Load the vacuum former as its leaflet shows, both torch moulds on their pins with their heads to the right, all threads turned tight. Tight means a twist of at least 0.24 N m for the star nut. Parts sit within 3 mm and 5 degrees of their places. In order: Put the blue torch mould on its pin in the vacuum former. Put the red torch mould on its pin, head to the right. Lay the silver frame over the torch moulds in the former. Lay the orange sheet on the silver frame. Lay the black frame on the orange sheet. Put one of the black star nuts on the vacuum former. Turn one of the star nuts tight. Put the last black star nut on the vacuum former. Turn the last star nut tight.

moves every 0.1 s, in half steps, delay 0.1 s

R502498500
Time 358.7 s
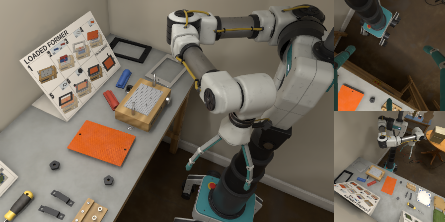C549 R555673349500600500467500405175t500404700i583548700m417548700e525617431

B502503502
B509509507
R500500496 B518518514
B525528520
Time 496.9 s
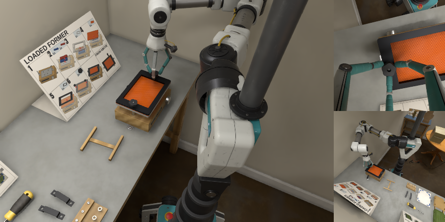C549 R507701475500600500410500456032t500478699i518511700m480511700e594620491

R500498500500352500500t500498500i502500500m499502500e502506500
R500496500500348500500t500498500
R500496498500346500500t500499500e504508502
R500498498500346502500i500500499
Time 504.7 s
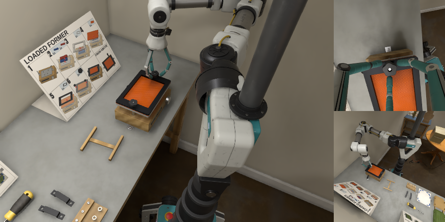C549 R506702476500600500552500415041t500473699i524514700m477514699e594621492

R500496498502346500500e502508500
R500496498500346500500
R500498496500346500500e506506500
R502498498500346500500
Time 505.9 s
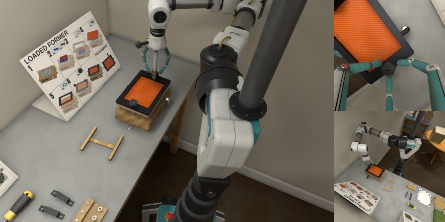C549 R506701476500600500494500600041t500473699i524514700m477514699e594623492

R500496498500346500500
R500496498500346500500e502508500
R500496498500354500500
R500498496500396500500
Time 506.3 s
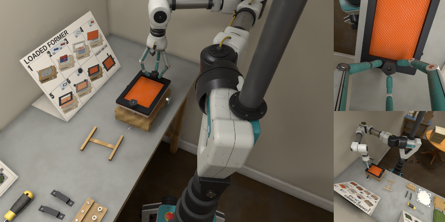C549 R506701476500600500419500558041t500473699i524514700m477514699e594623492

R502498496500442500500
hold
R500498498
hold
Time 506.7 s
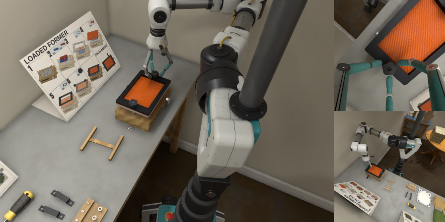C549 R506701476500600500401500516041t500473699i524514700m477514699e594623492

R500498498
R500498498500502500500t500505500i495497500m503498500
R502498498500504500500
R502498498500512500500t500505500i495497500m503498500
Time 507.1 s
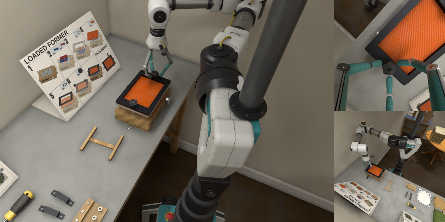C549 R506701476500600500401500516040t500474699i523513700m477513699e594623492

R502498498500522500500t500499500i499500500m503498501
R500498498500552500500t500499500m503498501e502502498
R500498498500590500500m504498500
R500498498500624500500t500503499i496498499m503498499e502500498
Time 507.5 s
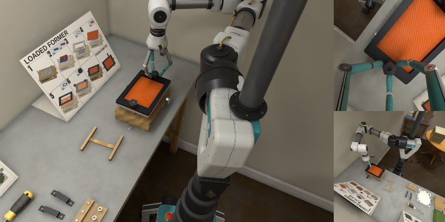C549 R506702476500600500406500534034t500476700i521512700m481511700e594623492

R500496496500642500500t500508498i491495497m507496497
R500496496500648500500t500512497i487492496m511493496e506502500
R500498496500650500500t500513497i485492495m513491495
R500498498500652500500
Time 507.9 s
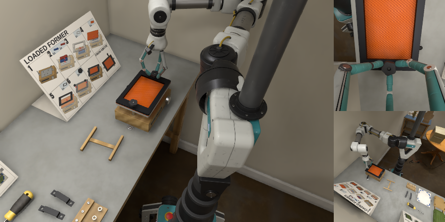C549 R507702476500600499459500591031t500477699i519511699m483511699e594623492

R500498498502652500500t500512496i486492495m514490494e502496498
R500496498502652500500t500513496i486491495m515490494
R498496498500652500500e500500498
R498496498500652500500
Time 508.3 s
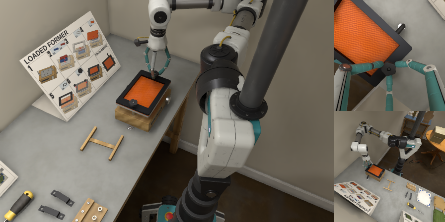C549 R507702476500600500543500590030t500478699i518511699m482511699e594622491

R498496498500652500500e502500500
R498496500500650500500
R498496500502650500500e502500500
R498496500502652500500
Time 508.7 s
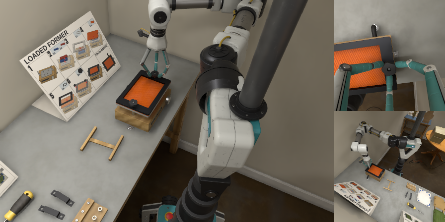C549 R507702475500600500593500536030t500478699i518511699m482511699e594622492

R498496500502652500500e502500500
R498496500500652500500
R500496500500652500500t500511497i486490495m515488495e502496498
R500496500500652500500
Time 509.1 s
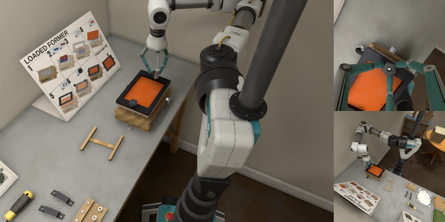C549 R507702475500600500582500443030t500479699i518512699m482511699e593621492

R500496500502652500500e504496498
R500496500502652500500
R500498502500652500500e502498498
R500498502500652500500
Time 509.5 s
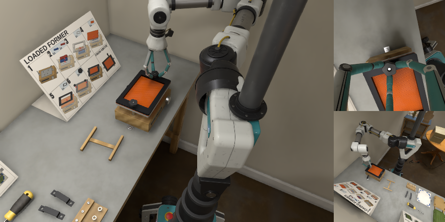C549 R506702475500600500521500402030t500479699i518512699m482511700e593620492

R500498502500652500500e506502500
R502498500500652500500
R502496500500652500500
R502496500500626498500e502496498
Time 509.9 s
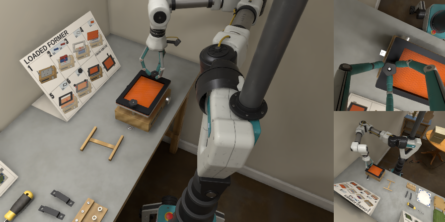C549 R506702475500600500438500421030t500478699i519511700m483511700e594620492

R502496500500580498500
hold
Ri484491494m513488494
hold
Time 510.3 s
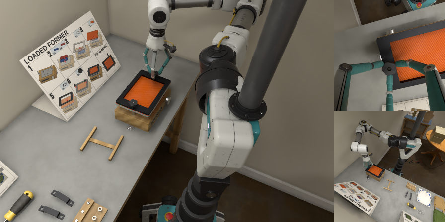C549 R506702476500600499406500465030t500478699i519511700m483511700e593620491

hold
R502496498502496500500t500508498i488493496m510490496
R502496498502484500500t500503499i496497499m503497499
R502496500500442500500t500499500i501500500m499500500
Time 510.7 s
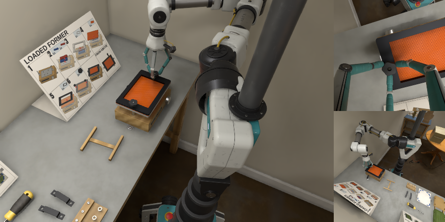C549 R506702476500600499406500467030t500478699i519512700m483511699e593620491

R502496500500398500500t500499500i501500500m499501500e504504500
R502498500500366500500t500498500i502500500m499501500
R502498498500352500500t500497500i502500500m499502500e502506500
R502498498500348500500m498502500
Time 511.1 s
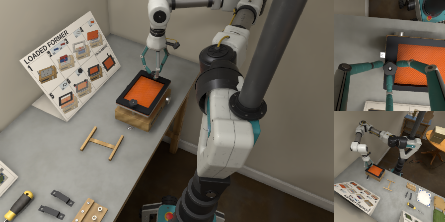C549 R506702476500600500431500428035t500477699i521514700m481511700e593620491

R502498496500346500500t500499500i501500500e506510500
R502498496500346500500
R502498496500346500500m499501500
R500498498500346500500e504504500
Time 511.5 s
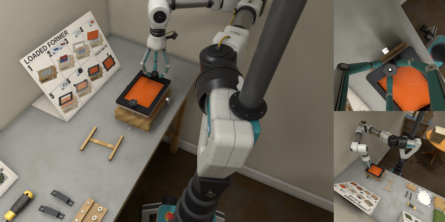C549 R507702476501600500511500401039t500474699i522514700m479513700e594621492

R500498498500346502500
R500496498500346502500m499500499e508510498
R502496498500346502500
R500498498500346500500t500499501m499500500
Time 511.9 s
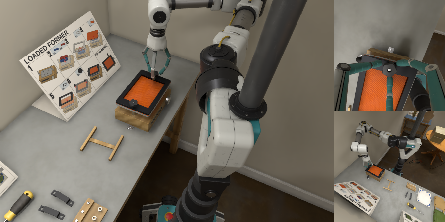C549 R507702476500600500589500455039t500474699i523514700m478514699e594622492

R500498498500346500500e504506500
R500498498500346500500t500499500
R502498498500346502500m500499500
R502498496500346500500e504502498
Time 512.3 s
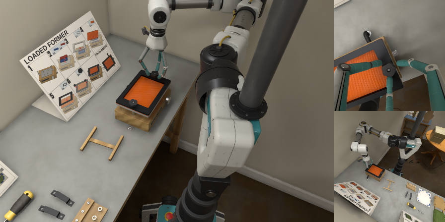C549 R506702476500600500595500530041t500473700i523514700m477514700e594622492

R502498496500346500500
R500498496500346500500e502508500
R500496498500346500500
R500496498500346502500e506506498
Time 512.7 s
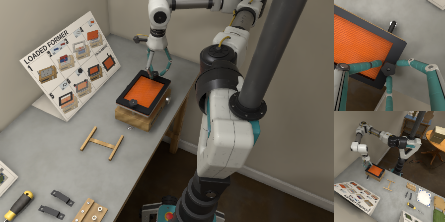C549 R507702476500600500537500593041t500473699i523514700m477513700e594622492

R502498498500344500500
R500498498500344500500e504508500
R500498498500346500500
R500498498500346500500
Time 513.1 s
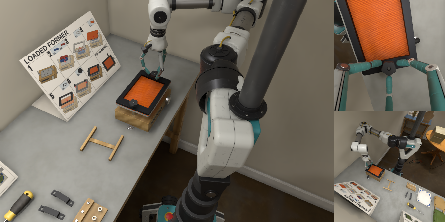C549 R507702476500600500451500587041t500473699i523514700m477513700e594623492

R502498498500354500500e504504498
R502498498500394500500
hold
R500496498500478500500
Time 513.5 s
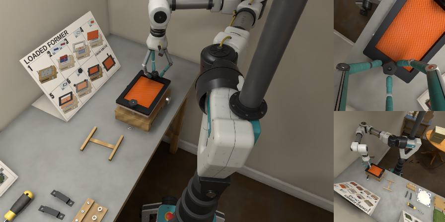C549 R507702476500600500402500520041t500473699i523514700m477513700e594624491

hold
hold
hold
R502498496500502500500t500504500i495496499m504498500
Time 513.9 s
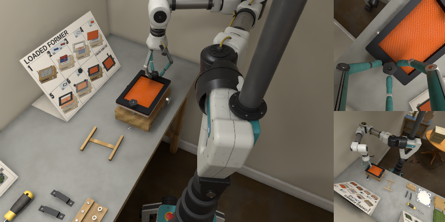C549 R507702476500600500401500515041t500473699i523514700m477513700e594624492

R502498496500506500500
R502498496500518500500t500504500m504498500
R502498498500534500500t500504500i500500499m504498500
R502498498500572500500t500499500m504497500
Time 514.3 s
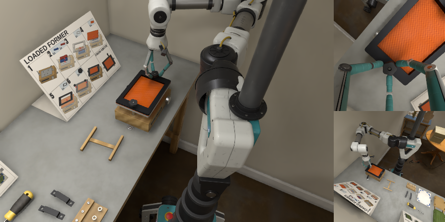C549 R507702476500600500402500521034t500477699i521512700m481511700e594624492

R502498498500608500500t500501500i498499500m501499500e504500498
R500498496500636500500t500505499i490495498m506495498
R500498496500646500500t500511497i485492496m511493496e504500498
R502498496500650500500t500513496i483491494m515491494
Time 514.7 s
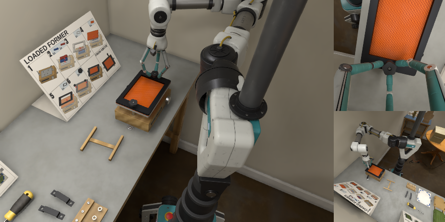C549 R507702476500600500440500580031t500478699i520510699m482511700e594623491

R502498496500652500500t500510497i486493496m512492496e506502498
R500498496500652500500m512492496
R500498496500652500500
R500498496500652500500t500510497i485493495m512491495e500494498
